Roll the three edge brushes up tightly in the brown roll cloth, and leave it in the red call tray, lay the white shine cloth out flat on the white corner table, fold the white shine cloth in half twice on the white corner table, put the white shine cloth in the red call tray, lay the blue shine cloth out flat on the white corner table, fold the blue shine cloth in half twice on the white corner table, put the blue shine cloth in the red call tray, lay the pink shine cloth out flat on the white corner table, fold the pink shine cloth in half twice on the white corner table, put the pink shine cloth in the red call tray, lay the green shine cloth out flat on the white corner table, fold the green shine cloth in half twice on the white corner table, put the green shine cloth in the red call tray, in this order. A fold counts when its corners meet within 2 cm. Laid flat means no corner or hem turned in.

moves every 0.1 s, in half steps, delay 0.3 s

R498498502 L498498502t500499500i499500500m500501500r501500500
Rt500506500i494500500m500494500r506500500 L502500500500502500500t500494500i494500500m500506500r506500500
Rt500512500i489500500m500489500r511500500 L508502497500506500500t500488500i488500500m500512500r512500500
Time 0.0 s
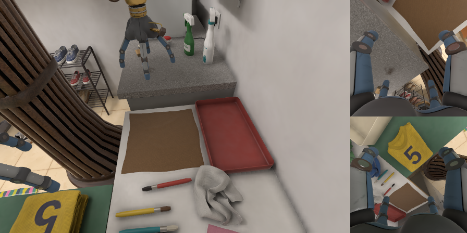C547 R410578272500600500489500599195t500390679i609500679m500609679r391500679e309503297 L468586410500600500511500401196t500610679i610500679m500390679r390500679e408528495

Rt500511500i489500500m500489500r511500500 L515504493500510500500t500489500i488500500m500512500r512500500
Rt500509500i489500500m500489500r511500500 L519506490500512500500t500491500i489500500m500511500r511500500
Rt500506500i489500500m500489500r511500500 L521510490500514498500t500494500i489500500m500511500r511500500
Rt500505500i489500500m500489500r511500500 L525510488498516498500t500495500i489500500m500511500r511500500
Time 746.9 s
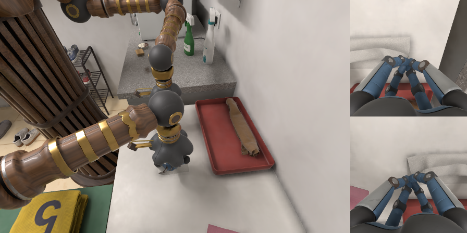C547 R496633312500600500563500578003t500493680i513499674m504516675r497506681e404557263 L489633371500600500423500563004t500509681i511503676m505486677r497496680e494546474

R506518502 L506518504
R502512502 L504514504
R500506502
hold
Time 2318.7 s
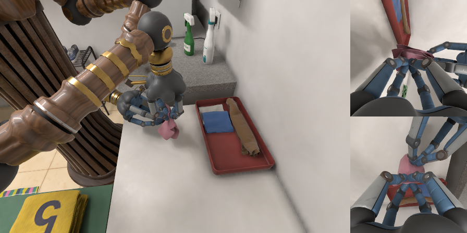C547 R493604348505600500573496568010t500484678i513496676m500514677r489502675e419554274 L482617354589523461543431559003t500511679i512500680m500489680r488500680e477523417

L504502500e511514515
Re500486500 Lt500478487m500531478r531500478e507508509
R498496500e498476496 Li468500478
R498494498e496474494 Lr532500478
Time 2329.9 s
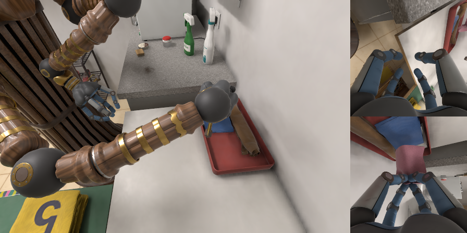C547 R540604369523558578444442560009t500485678i512497676m499514677r488503676e424583288 L420631380565574484568452555053t500536679i536500679m500463679r464500679e461523395

R506504506506484500500
R506504506506484500500
R506506506506484500500
R506506506506484500500
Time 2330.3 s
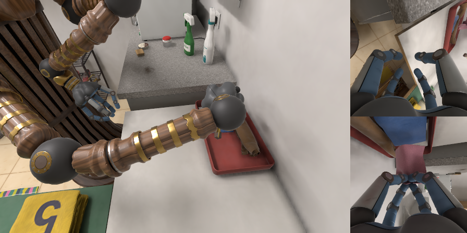C547 R542605370514553584436440548009t500485678i512497676m499514677r488503676e430583295 L420631380565574484568452555053t500536679i536500679m500463679r464500679e461523395

R508506505506482500500
R506506506506484500500
R502508502t500508496i490503495m501487493r511497494
R500514498500498500500t500507496i491503495m501489494r510497495
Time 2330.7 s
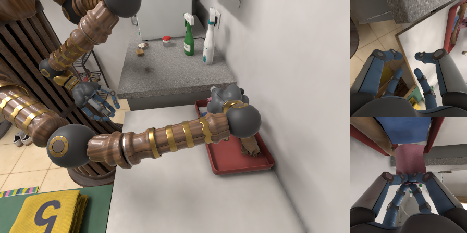C547 R544607371503548588430438536009t500485678i512497676m499514677r488503677e437579305 L420631380565574484568452555053t500536679i536500679m500463679r464500679e461523395

R500516494
R498516494
R498518496
R500516496
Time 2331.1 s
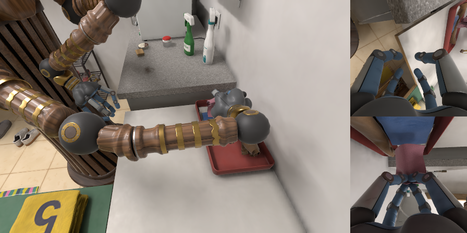C547 R545610370499547588429437532009t500485678i512497676m498514678r488503677e440578310 L420631380565574484568452555053t500536679i536500679m500463679r464500679e461523395

R498508500
hold
R496498502
hold
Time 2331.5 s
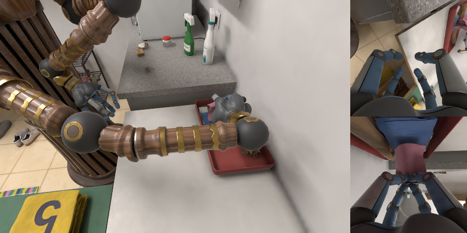C547 R545613369499547588429437533009t500485678i512497676m498514678r488503677e440578311 L420631380565574484568452555053t500536679i536500679m500463679r464500679e461523395

hold
hold
hold
R496498504
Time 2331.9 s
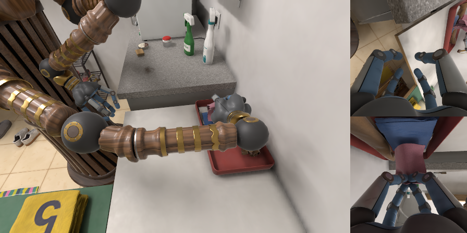C547 R545613369499547588429437533009t500485678i512497676m498514678r488503677e440578311 L420631380565574484568452555053t500536679i536500679m500463679r464500679e461523395

hold
R496498502
hold
hold
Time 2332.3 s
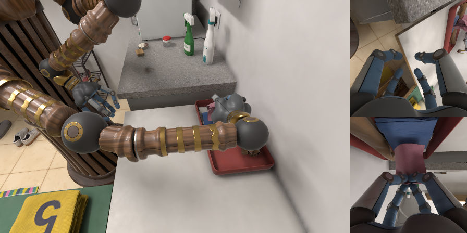C547 R545613369499547588429437533009t500485678i512497676m498514678r488503677e440579311 L420631380565574484568452555053t500536679i536500679m500463679r464500679e461523395

hold
hold
hold
hold
hold
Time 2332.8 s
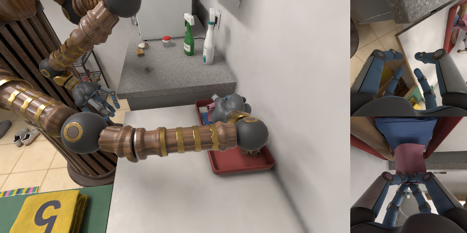C547 R545613369499547588429437533009t500485678i512497676m498514678r488503677e440579311 L420631380565574484568452555053t500536679i536500679m500463679r464500679e461523395

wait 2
R495496512
R494494523498500502500
R492492531498500506500
R491490537500500506500e509492511
R491492537500500506500
R493490533498500506500t500508496i490503495m502487493r511497494
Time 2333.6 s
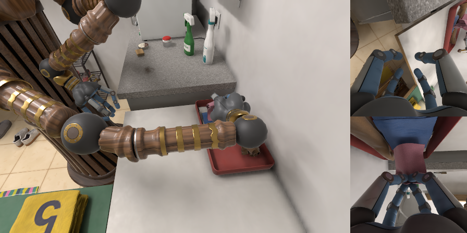C547 R544613372499547588430437533009t500485678i512497676m498514678r488503677e440579311 L420631380565574484568452555053t500536679i536500679m500463679r464500679e461523395

R494494529498502506500t500507496i491503495m502489493r510497494
R496494520
R497498508500500504500m502489494
R498500498
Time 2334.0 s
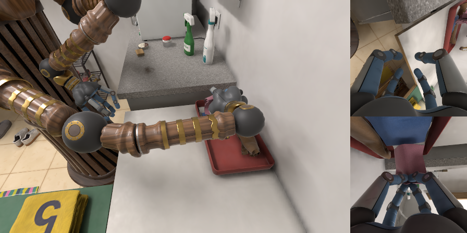C547 R543611379496548588433433533009t500485678i512497676m498514678r488503677e441579312 L420631380565574484568452555053t500536679i536500679m500463679r464500679e461523395

R497502492498500502500
R497504488496500502500r510497495
R499506484
R499508484498500502500
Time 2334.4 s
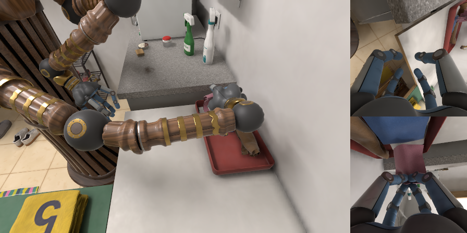C547 R543611380495548588435432534009t500485678i512497676m498514678r488503677e441578312 L420631380565574484568452555053t500536679i536500679m500463679r464500679e461523395

R501508482498500502500
R501506482496500500500
R499506482496500500500
R499506482496498500500
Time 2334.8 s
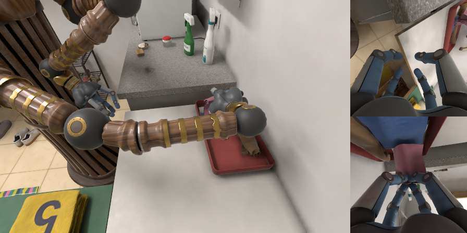C547 R543613376495549587437431535009t500485678i512497676m498514678r488503677e442577314 L420631380565574484568452555053t500536679i536500679m500463679r464500679e461523395

R499506484496498500500
R499504486t500508496i490503495m502487493r511497494
R499504484496500500500i491503495m502489494r510497495
R499504484494500500500
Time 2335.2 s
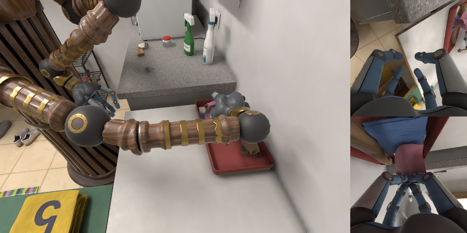C547 R544615371494551586437432536009t500485678i512497676m498514678r488503677e443575315 L420631380565574484568452555053t500536679i536500679m500463679r464500679e461523395

R497504484492498501500
R497504484492498501500m502488494
R499504484494500498500t500509495i490503494m501487493r512497493
R497506484494500498500t500508496i491503495m501488494r510497495
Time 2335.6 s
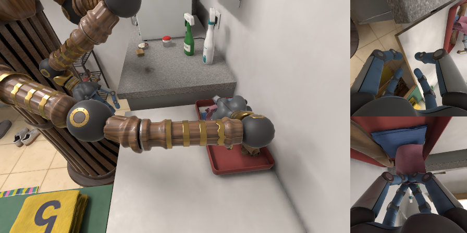C547 R544617367493554584437432538009t500485678i512497677m498514678r488503677e445572317 L420631380565574484568452555053t500536679i536500679m500463679r464500679e461523395

R497504484492500501500r510497494
R497504486492500501500
R495504488492500499500t500509495i489503494m502487492r512497493
R495506486492500499500t500508495i491503494m502488493r510497494
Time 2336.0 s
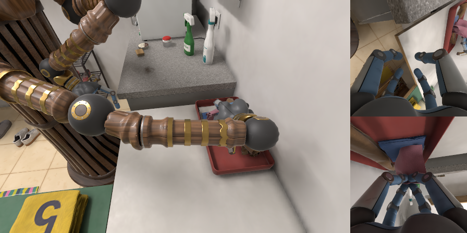C547 R545619362493557582436434541009t500485678i512497677m498514678r488503677e446569319 L420631380565574484568452555053t500536679i536500679m500463679r464500679e461523395

R497508482492500499500
R497508484490498497500t500509495i489504494m501487493r512497494
R495506486490498497500t500508496i491504495m501488494r510497495
R493506487490500499500t500510495i488504493m501485492r513497493
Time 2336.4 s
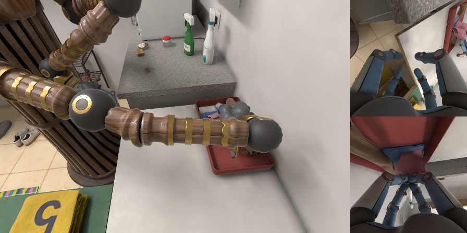C547 R546620358493562578436437544008t500485678i512496677m499514678r488503677e448566322 L420631380565574484568452555053t500536679i536500679m500463679r464500679e461523395

R491506487490500499500t500508496i491503495m501488493r510497494
R493504489492498497500
R493504493494498496500
R492502499496500498500t500509495i489504494m501487493r512497494
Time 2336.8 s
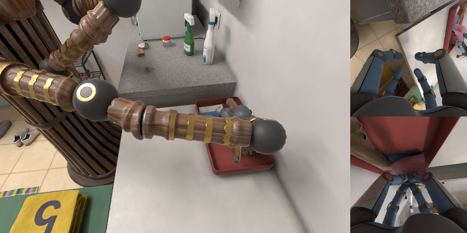C547 R546623354493567574435441548008t500485678i512496677m499513678r488503677e449564324 L420631380565574484568452555053t500536679i536500679m500463679r464500679e461523395

Ri490504494m501488493r511497494
hold
hold
hold
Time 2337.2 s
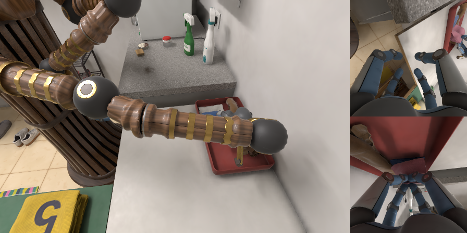C547 R547624351494570571434444549008t500485678i512496677m499514678r488503677e449563325 L420631380565574484568452555053t500536679i536500679m500463679r464500679e461523395

R492498503498500500500
R492500501
R490500499496500498500e500506496
R490502497e494512480
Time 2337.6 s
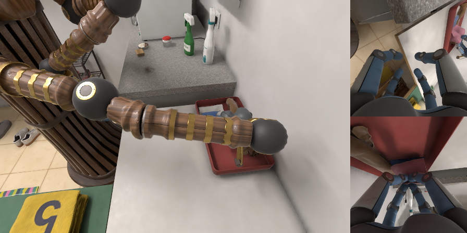C547 R547624351494570571434444550009t500485678i512496677m499514678r488503677e450562326 L420631380565574484568452555053t500536679i536500679m500463679r464500679e461523395

R489502493496500498500
R491504493494500500500
R492504495494500498500e507494513
R492504499494500498500i489504494m501487492r512497493e502504500
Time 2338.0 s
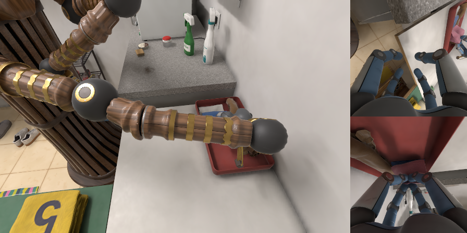C547 R547626350494572569433446551009t500485678i512496677m499514678r488503677e448564323 L420631380565574484568452555053t500536679i536500679m500463679r464500679e461523395

R492506495494500498500i490504494m501488493r511497494e498504494
R492506495494500498500e500502496
R492502495e498500500
R492504497496500498500
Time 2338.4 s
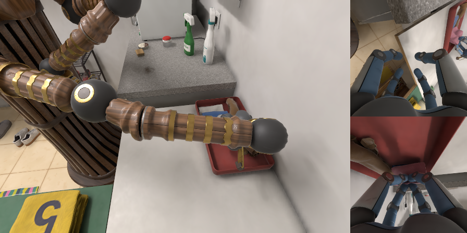C547 R547628347494575566433448553009t500485678i512496677m499514678r488503677e448564323 L420631380565574484568452555053t500536679i536500679m500463679r464500679e461523395

R492504497494500498500
R492504497
R492506497496500498500
R494504498496500498500
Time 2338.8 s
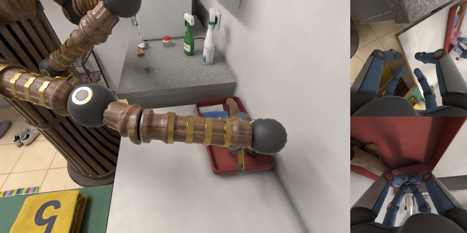C547 R547629346495577563432451555009t500485678i512496677m499514678r488503677e447564319 L420631380565574484568452555053t500536679i536500679m500463679r464500679e461523395

R492506495496500498500
R494504498496500498500
R494506496496500498500
R494506498496500498500
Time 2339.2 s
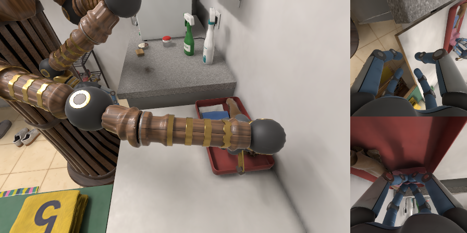C547 R547631344496579561432453556009t500485678i512496677m499514678r488503677e446565318 L420631380565574484568452555053t500536679i536500679m500463679r464500679e461523395

R494506496496500498500
R494504498496500498500
R494504498496500498500
R494506498
